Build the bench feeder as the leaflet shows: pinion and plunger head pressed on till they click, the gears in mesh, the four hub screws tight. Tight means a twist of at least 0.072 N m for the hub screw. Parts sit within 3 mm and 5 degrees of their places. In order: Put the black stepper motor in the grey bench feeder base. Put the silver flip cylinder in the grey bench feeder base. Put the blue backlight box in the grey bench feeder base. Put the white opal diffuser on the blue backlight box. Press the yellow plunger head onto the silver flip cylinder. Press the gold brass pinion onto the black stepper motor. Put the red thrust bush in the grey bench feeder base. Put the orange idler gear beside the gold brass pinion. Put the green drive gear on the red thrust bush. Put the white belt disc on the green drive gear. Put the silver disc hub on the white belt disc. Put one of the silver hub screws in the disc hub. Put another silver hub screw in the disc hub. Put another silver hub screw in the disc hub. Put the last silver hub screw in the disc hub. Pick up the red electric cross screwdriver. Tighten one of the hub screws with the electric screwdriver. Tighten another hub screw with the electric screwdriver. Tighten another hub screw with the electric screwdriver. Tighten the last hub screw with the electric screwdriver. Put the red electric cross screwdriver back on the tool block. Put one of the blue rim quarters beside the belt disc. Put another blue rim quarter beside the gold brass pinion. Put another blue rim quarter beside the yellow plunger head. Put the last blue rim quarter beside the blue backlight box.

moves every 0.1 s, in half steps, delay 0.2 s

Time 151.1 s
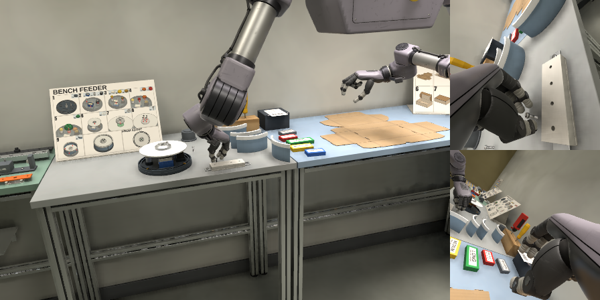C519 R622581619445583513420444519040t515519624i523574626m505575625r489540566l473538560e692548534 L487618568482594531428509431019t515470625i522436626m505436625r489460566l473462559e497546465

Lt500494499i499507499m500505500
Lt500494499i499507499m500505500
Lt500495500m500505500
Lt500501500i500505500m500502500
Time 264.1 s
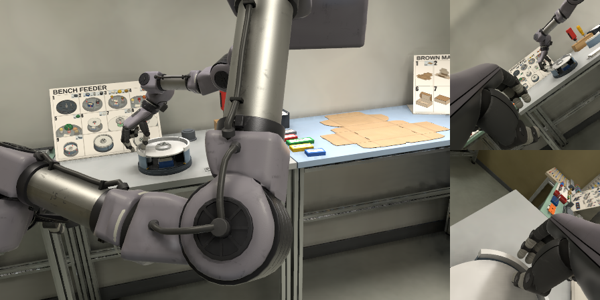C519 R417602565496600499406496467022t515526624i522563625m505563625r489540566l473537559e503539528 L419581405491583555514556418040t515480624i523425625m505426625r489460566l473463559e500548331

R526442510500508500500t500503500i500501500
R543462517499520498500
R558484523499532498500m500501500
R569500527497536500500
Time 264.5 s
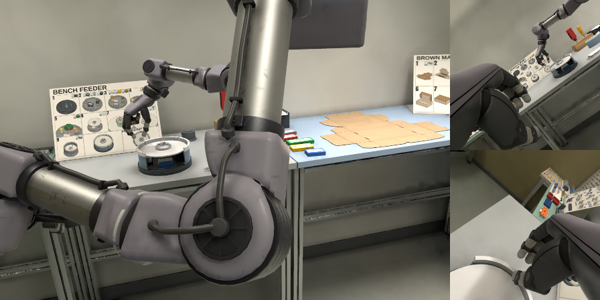C519 R422590568497600500403497474019t515529624i522564625m505563625r489540566l473537559e513543530 L419581405491583555514556418040t515480624i523425625m505426625r489460566l473463559e499548331

R576508530498538501500i500501500
R577510531500538500500
R576510530499536498500t500499500m500501500
R575510531499536498500
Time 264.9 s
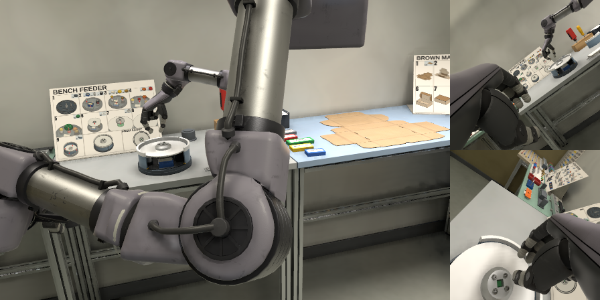C519 R436591573497600500400497499020t515529624i522564625m505564625r489540566l473537559e528546533 L419581405491583555514556418040t515480624i523425625m505426625r489460566l473463559e499548331

R575510531500536500500
R576510530500536500500
R579508530499538498500i500501500
R577508531497538500500
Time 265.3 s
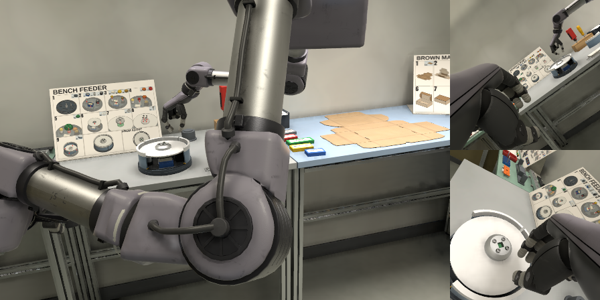C519 R455593580498600501405498530021t515529624i522565626m505565625r489540566l473537559e553544538 L419581405491583555514556418040t515480624i523425625m505426625r489460566l473463559e499548331

R577510531497538500500t500499500m500501500
R576510530500538500500
R577510531502538499500
R575510531499536498500
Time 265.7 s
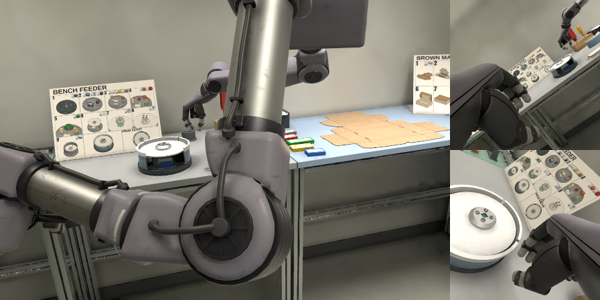C519 R472595587498600500417498556023t515528624i522566626m505566625r489540566l473537559e569536542 L419581405491583555514556418040t515480624i523425625m505426625r489460566l473463559e499548331

R575508531499536498500
R577508531500538500500
R576508530500538500500
R577510531499538498500
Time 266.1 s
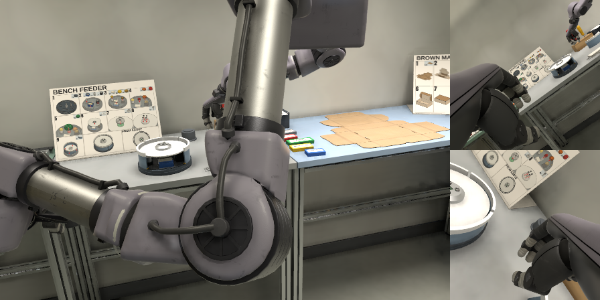C519 R487597592499600501433499574023t515528624i522566626m505566625r489540566l473537559e577527546 L419581405491583555514556418040t515480624i523425625m505426625r489460566l473463559e499548331

R576510532499538498500
R576508532499538498500
R576508530499536498500
R562506525500532500500
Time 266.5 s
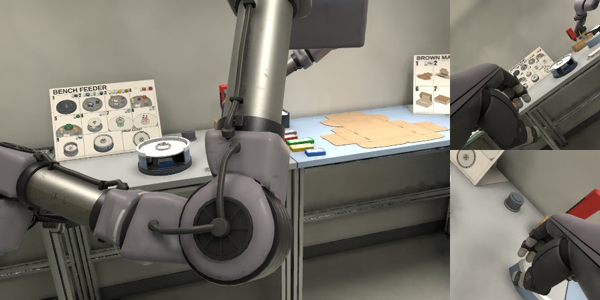C519 R504599599499600500457499590023t515528624i522566626m505566625r489540566l473537559e584514551 L419581405491583555514556418040t515480624i523425625m505426625r489460566l473463559e500548331

R549506520500526500500
R526504510
R510500503499504498500
hold
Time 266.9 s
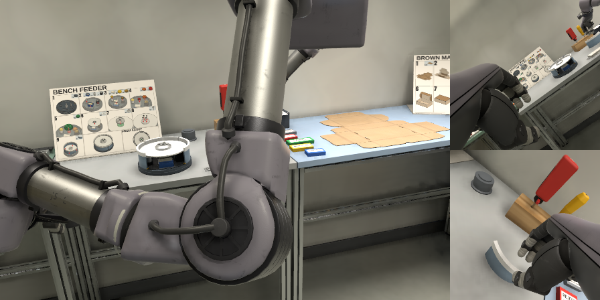C519 R516600604499600500477500597023t515528624i522566626m505566625r489540566l473537559e584503556 L419581405491583555514556418040t515480624i523425625m505426625r489460566l473463559e500548331

hold
R501516504500500500500
R501530507t500502500i500498500m500498500
R500538503m500499500
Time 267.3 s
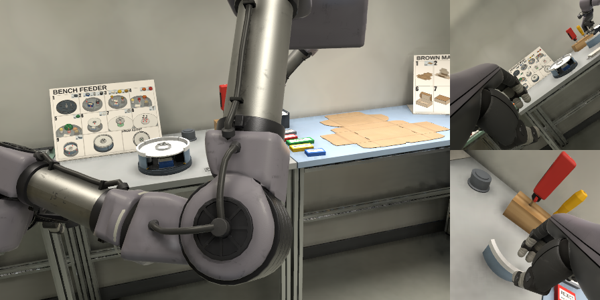C519 R517600604500600500477500597023t515528624i522566626m505566625r489540566l473537559e584501557 L419581405491583555514556418040t515480624i523425625m505426625r489460566l473463559e500548331

R498530501t501507498i500496499m500497499r500500499l500500499
R500518500t500502500i500499500m500498500r500500501l500500501
Rt500504499i500497499m500498499r500500499l500501500
Rt500507498i500496499m500496499r500500497l500501498
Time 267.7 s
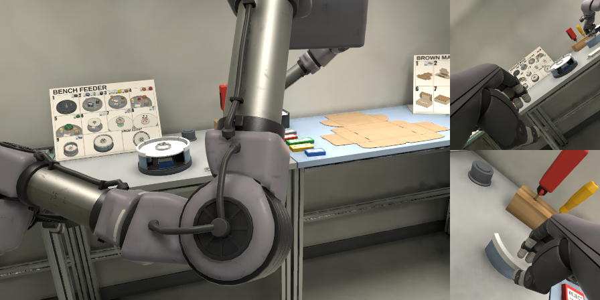C519 R517607605500600500477500597017t515532624i522563625m505564625r489540566l473537559e586517548 L419581405491583555514556418040t515480624i523425625m505426625r489460566l473463559e500548331

Rt500500501i500499500m500498500r500499500l500501500
Rt500500501i500498501m500497501r500500501l500500501
R500500500500502500500t500499502i500498501m500497501
Rt500503500i500496500m500496500
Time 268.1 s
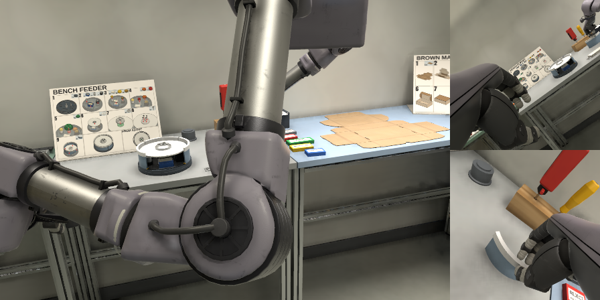C519 R517607605500600500477500597011t515535623i522561625m505561624r489540565l473538558e586518547 L419581405491583555514556418040t515480624i523425625m505426625r489460566l473463559e500548331

Rt500504500i499494500m500495500
Rt500505500m500495500
Rt500499500i500495500m500498500
Rt500503499i500498499
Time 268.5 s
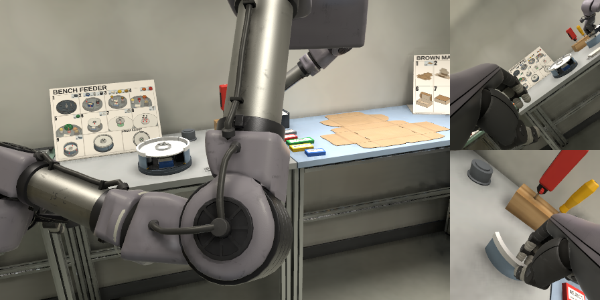C519 R517607605500600500478500598005t515536625i521556626m505556626r489540566l473538560e586519547 L419581405491583555514556418040t515480624i523425625m505426625r489460566l473463559e500548331

Rt501509497i500496498m500497498r500500499l500500498
Rt501516494i500495497m500495497r500500497
R500496500t502516495i499494498m500494497l500500497
R497474500i499493497r500500497
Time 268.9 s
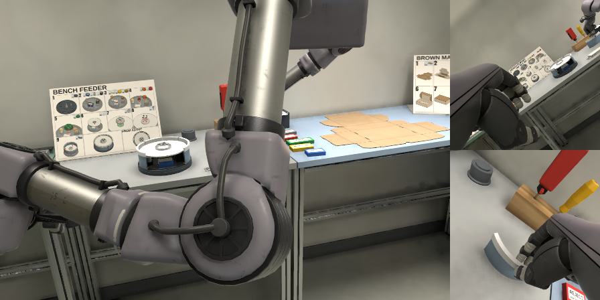C519 R517607605500600500478500598004t515537624i521555625m505556625r489540565l473538558e586519547 L419581405491583555514556418040t515480624i523425625m505426625r489460566l473463559e500548331

R491452495t502513496m500493497r500500497l500500498
R466444476i499491497l500500498
R442446454500498500500i499492497r500500497l500500498
R427454438501498502500
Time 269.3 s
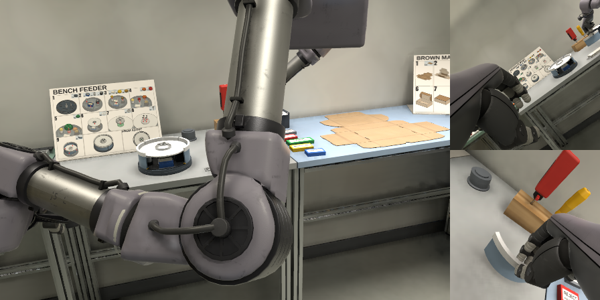C519 R514599603500600500478500598003t515538624i521555625m505555625r489540561l473538556e584506555 L419581406491583555514556418040t515480624i523425625m505426625r489460566l473463559e500548331

R421458437t501513495r500501497l500501498
R420464436502500499500
R420464436503498500500
R419464434r500501498l500501498
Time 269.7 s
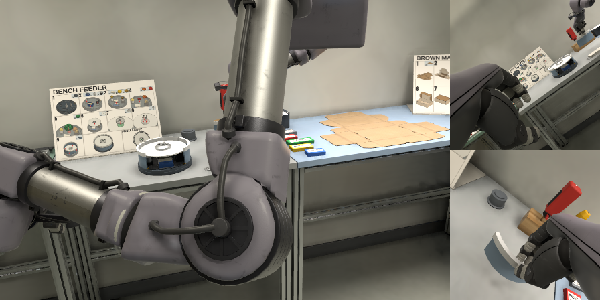C519 R500591592499600501478498597003t515537624i521555625m505555625r488541558l473539554e583513552 L419581405491583555514556418040t515480624i523425625m505426625r489460566l473463559e500548331

R421464437
R418462437503500500500
R418464437
R418464437503498500500
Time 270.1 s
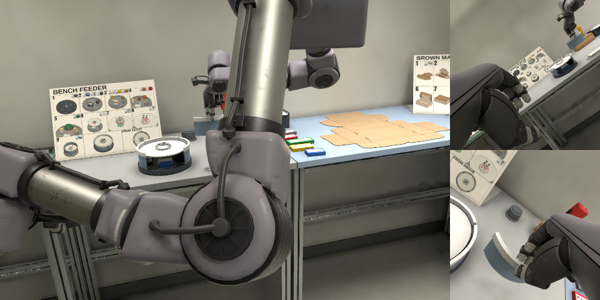C519 R482582578499600503477497597003t515537624i521555625m505555625r488542556l472540552e571541535 L419581405491583555514556418040t515480624i523425625m505426625r489460566l473463559e500548331

R418462437
R421464437
R421468437503500500500
R421484437
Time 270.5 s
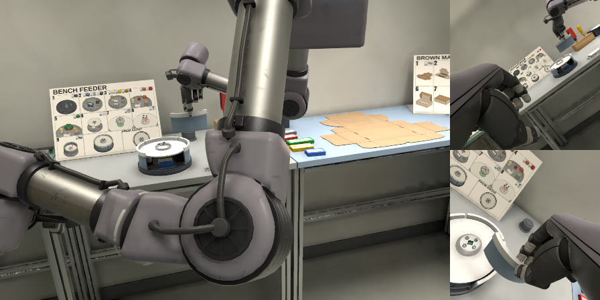C519 R464574564499600504476496597003t515537624i521555625m505555625r488542556l472540552e545558514 L419581405491583555514556418040t515480624i523425625m505426625r489460566l473463559e500548331

R426508441503498500500
R446538456
R468562475
R486564488
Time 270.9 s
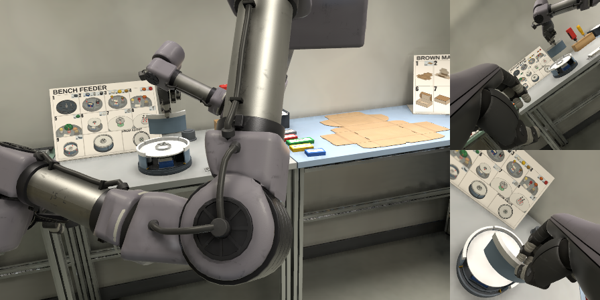C519 R447573551498600506475494597003t515537624i521555625m505555625r488542556l472540552e522560494 L419581405491583555514556418040t515480624i523425625m505426625r489460566l473463559e500548331

R496552495
R500528500
R501510502
hold
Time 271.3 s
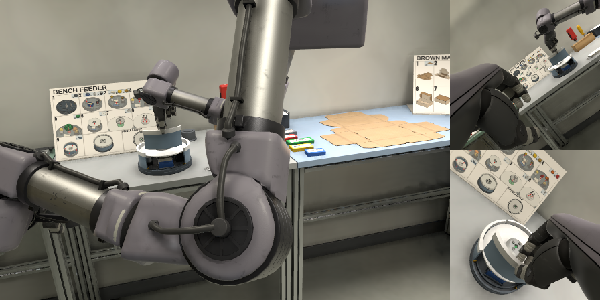C519 R444585549499600506475494597003t515537624i521555625m505555625r488542556l472540552e522560488 L419581405491583555514556418040t515480624i523425625m505426625r489460566l473463559e500548331

hold
R500502500500502500500
R498506501500506500500
R498506501
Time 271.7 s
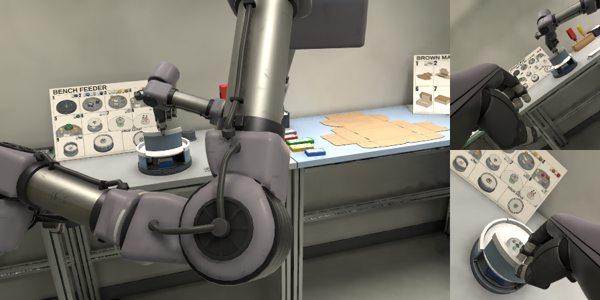C519 R444586549499600506476494597003t515537624i521555625m505555625r488542556l472540552e523560488 L419581405491583555514556418040t515480624i523425625m505426625r489460566l473463559e500548331

R498506501
R500510500
R500512500
R500514500
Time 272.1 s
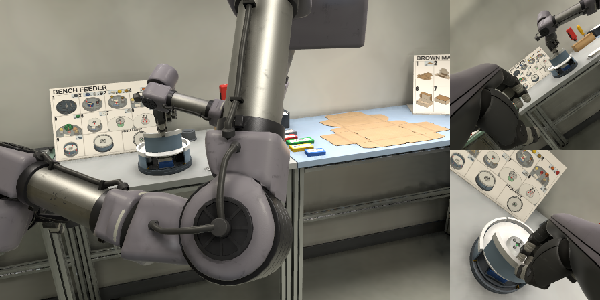C519 R444587549499600506478494597003t515537624i521555625m505555625r488542556l472540552e522560488 L419581405491583555514556418040t515480624i523425625m505426625r489460566l473463559e500548331

R500518500
R500528500
R502536499
R502544499
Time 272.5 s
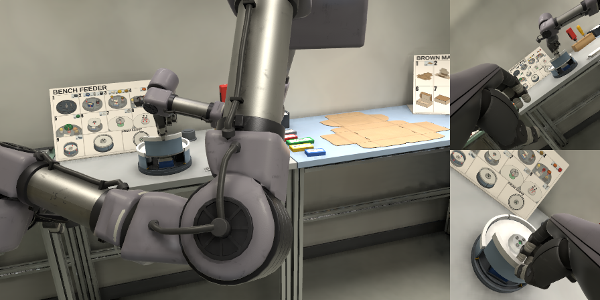C519 R444591549499600506478494597003t515537624i521555625m505555625r488542556l472540552e523560488 L419581405491583555514556418040t515480624i523425625m505426625r489460566l473463559e500548331

R500548500
R498538501
R500526500
R500518500
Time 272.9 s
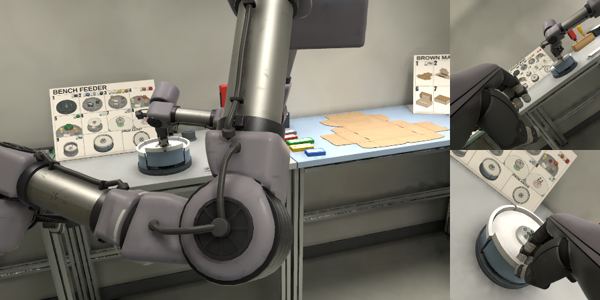C519 R444601549499600506478494597003t515537624i521555625m505555625r488542556l472540552e524561488 L419581405491583555514556418040t515480624i523425625m505426625r489460566l473463559e500548331

R500514500
R500508500
hold
hold
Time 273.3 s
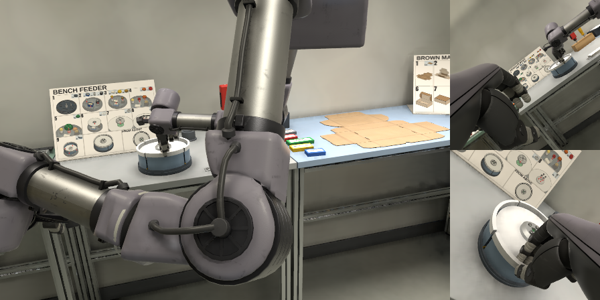C519 R444604549499600506478494597003t515537624i521555625m505555625r488542556l472540552e525561488 L419581405491583555514556418040t515480624i523425625m505426625r489460566l473463559e500548331

Rt501510497i500495498m500495497r500501500l500500499
Rt500503499i500498499m500498499l500500499
Rt500499500i500501500m500501500r500499500l500500501
Rr500499500l500500501
Rt500499500i500501500m500501500
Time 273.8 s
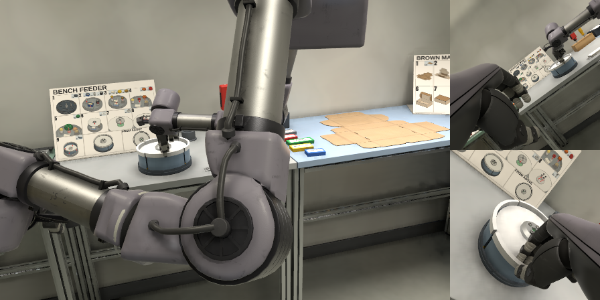C519 R444604549499600506478494597004t515536624i521556625m505556625r488543556l472540551e525561488 L419581405491583555514556418040t515480624i523425625m505426625r489460566l473463559e500548331

Ri500501500m500501500
Rt500497500i500503500m500503500
Rt500494500i501506500m500506500r500499503l500499502
Rr500499505l500499504
Rt500497500r500498506l500499505
R500496500i500502500r500499506l500499505
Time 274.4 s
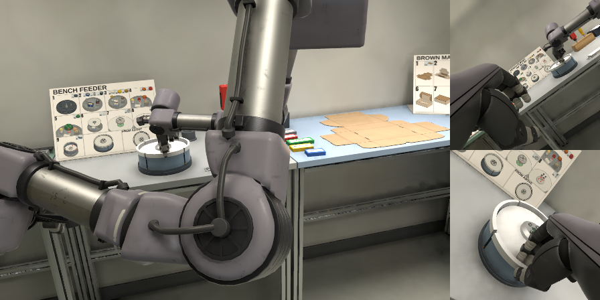C519 R444604549499600506478494597012t515533624i522559625m505560625r488541556l472540552e525561488 L419581405491583555514556418040t515480624i523425625m505426625r489460566l473463559e500548331

R500478500t500501500r500500505
R500458500t501500500i500501500m500501500l500499502
R500456500t500500501r500500502
R500462500t500498500i500502500m500502500l500500501
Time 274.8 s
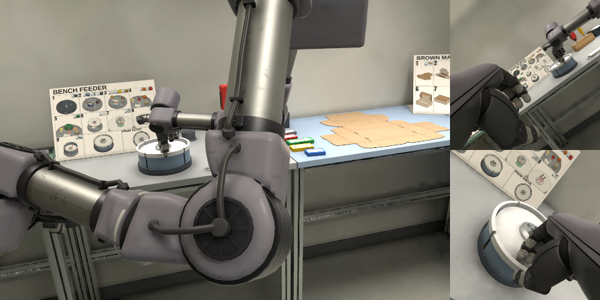C519 R444601549498600506478494597018t515530624i522563625m505563625r489540564l473538558e525561488 L419581405491583555514556418040t515480624i523425625m505426625r489460566l473463559e500548331

R500470500t500497500i500503500m500503500
R498476501t500499500i500501500m500501500
R500480500t500497500i500503500m500503500
R501482502t500499500i500501500m500501500
